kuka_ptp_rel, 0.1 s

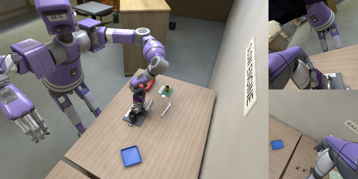R joints 28 112 21 105 105 -72 23, 447 -381 385, 0 0 -100, 100 0 0, 96, tips 15 -12 123, 21 106 124, 4 106 125, -13 107 122. L joints 116 35 -94 78 128 -94 -99, 471 120 156, 0 0 -100, 80 60 0, 0, tips 17 -36 107, 18 -57 108, 7 -44 74, -10 -40 66. Torso joints 442. Base. Camera 876 -425 796, -46 58 -68, 79 61 -1

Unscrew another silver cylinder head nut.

R: PTP_REL {A1 0.00, A2 0.03, A3 0.02, A4 0.04, A5 0.01, A6 0.00, A7 0.05}
L: PTP_REL {A1 -0.02, A2 1.07, A3 0.18, A4 1.24, A5 -0.06, A6 1.69, A7 2.29}
L: GRIP(0.6)
L: SET_thumb({thumb_x 0.5, thumb_y -3.3, thumb_z -1.7})
L: SET_index({index_x 0.9, index_y 1.7, index_z -1.5})
